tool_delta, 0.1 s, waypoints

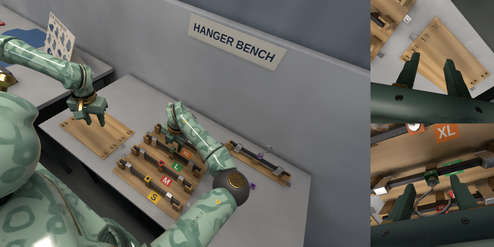R 35 637 402, 1 100 0, 82 -1 -58, 56. L -276 541 421, 0 100 0, -100 0 4, 40. Base. Camera 751, 11 76 64, 99 -14 0

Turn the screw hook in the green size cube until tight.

R500500500500500422500 L500499500500500500500 B500500500
